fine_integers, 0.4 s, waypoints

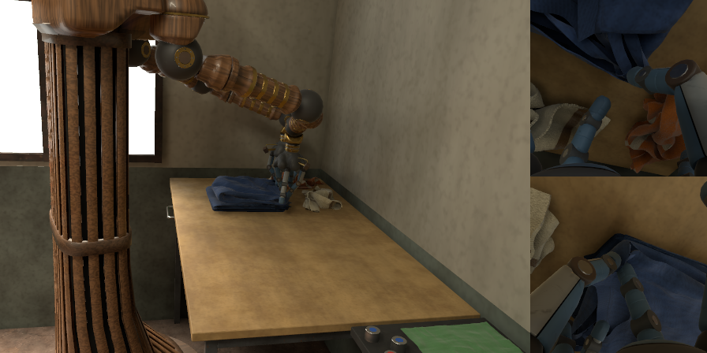R 696 115 882, -4 3 -100, -76 65 5, 1, tips 0 -10 182, 115 0 177, 0 11 184, -123 0 175. L 808 329 875, -1 0 -100, -76 65 1, 35, tips 0 27 179, 146 0 157, 0 -27 178, -146 0 157. Base. Camera -386 -1558 1484, 49 83 -26, 87 -49 7
69595,11456,88249,13052,-28331,-634,122,0,-974,18155,11548,3,17725,-44,1108,18413,-12278,3,17487,80795,32939,87513,13198,-28452,-53,3482,0,2706,17910,14621,0,15743,34,-2736,17838,-14605,1,15735,0,0,0

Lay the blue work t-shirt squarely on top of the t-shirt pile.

70400,11092,88071,12981,-28175,-1248,0,0,474,17339,11591,3,17657,47,-1065,17297,-12879,3,17050,81550,32781,87226,13189,-28474,-48,3545,0,2748,17840,14582,0,15706,34,-2772,17853,-14597,1,15743,0,0,4
